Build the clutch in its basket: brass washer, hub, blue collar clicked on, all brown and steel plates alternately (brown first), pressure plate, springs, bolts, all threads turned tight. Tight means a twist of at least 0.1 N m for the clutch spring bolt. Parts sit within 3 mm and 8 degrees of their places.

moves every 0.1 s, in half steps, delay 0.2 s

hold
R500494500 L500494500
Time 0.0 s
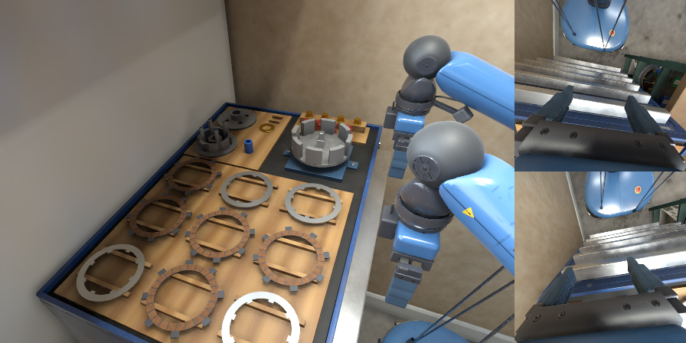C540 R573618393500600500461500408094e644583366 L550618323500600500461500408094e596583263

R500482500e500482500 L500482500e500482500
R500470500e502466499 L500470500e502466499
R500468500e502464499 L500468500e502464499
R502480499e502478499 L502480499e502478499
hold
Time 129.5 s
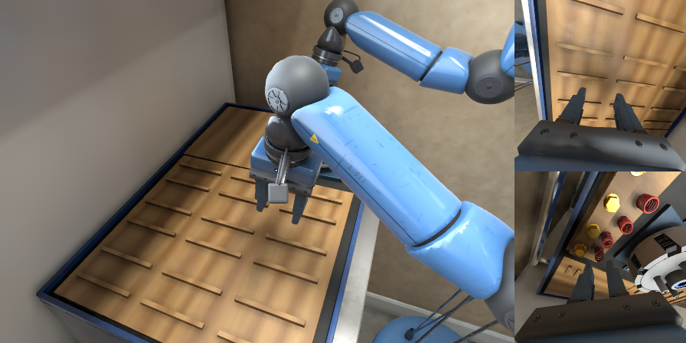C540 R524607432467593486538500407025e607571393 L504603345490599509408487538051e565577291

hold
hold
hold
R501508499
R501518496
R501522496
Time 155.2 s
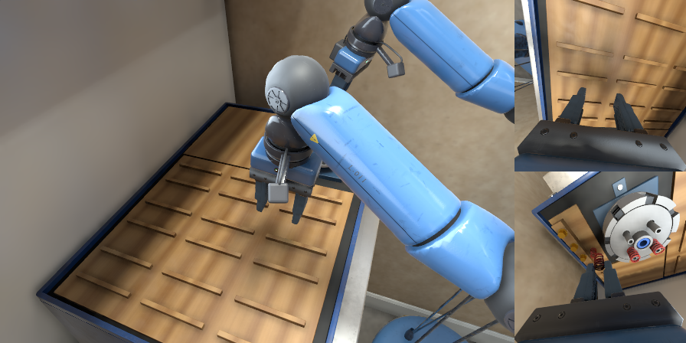C540 R539591419472593522438500422018e619576379 L504603345490599509408487538051e565577291

R486490455
R492498474
R497502489
hold
hold
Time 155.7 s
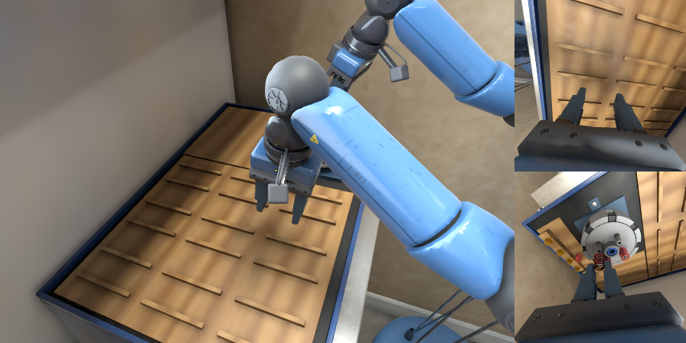C540 R535588407472593522438500422018e617576377 L504603345490599509408487538051e565577291

R499500499
hold
hold
hold
hold
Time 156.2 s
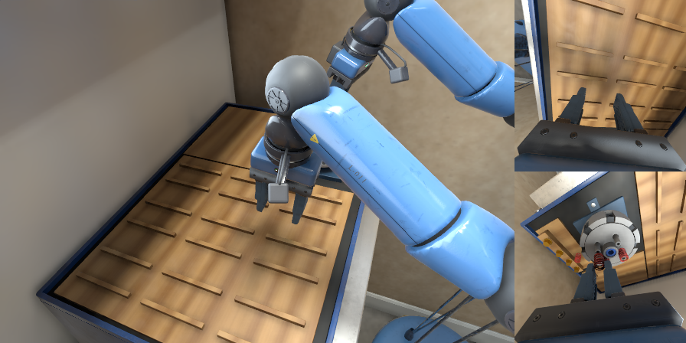C540 R535588406472593522438500421018e617576377 L504603345490599509408487538051e565577291

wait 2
R504502499
R507504496
R507506496497498500500
R503508497
R501510499
R500512500
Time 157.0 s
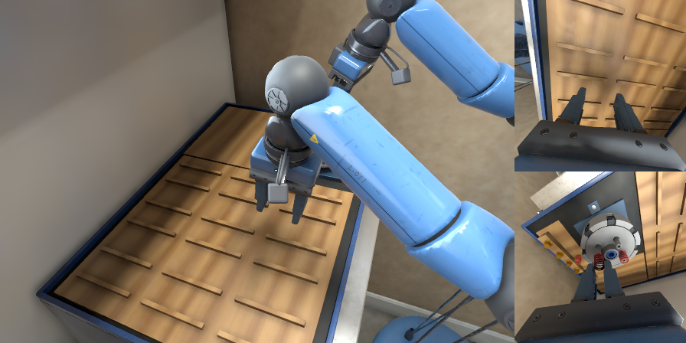C540 R536589406472594521439499421018e618576377 L504603345490599509408487538051e565577291

R500510500
R500510500
R500510500
R501510501
R501512501
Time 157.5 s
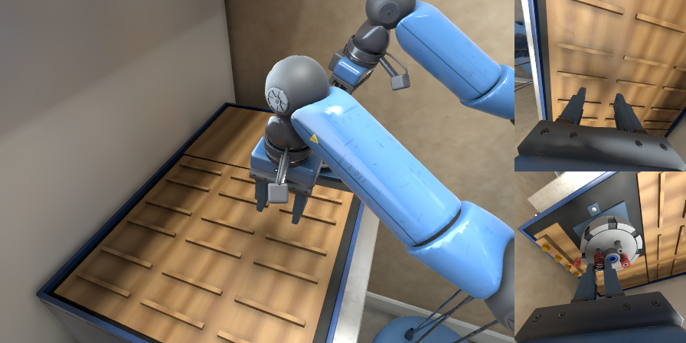C540 R536592406472594521439499421018e620576377 L504603345490599509408487538051e565577291

R500512500
R500510500
R500510500
hold
hold
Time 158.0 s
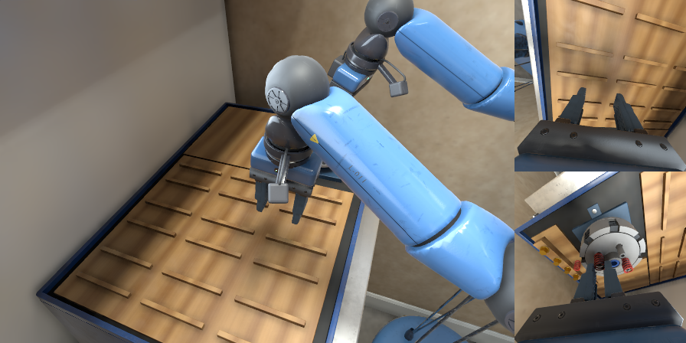C540 R536595406472594521439499421018e621577376 L504603345490599509409487538051e565577291

R500500500500500500510
R500500500500500500507
hold
hold
hold
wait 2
